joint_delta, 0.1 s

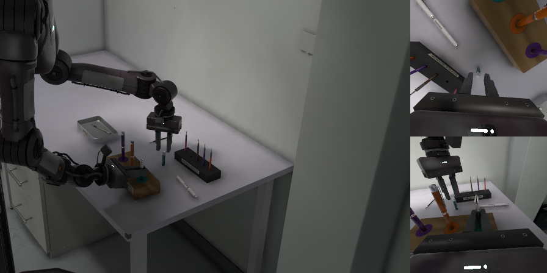R joints -5 8 -69 59 51 16 -151, 374 30 74, 92 33 -21, 34 -94 0, 9. L joints 6 3 -7 76 -27 -81 -82, 465 171 74, 0 -1 -100, -90 43 0, 25. Torso joints 900. Base. Camera 204 -1387 998, 22 85 -48, 97 -22 6

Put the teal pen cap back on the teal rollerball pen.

R500500500500500500500491 L500503493500503502502500 B500500500
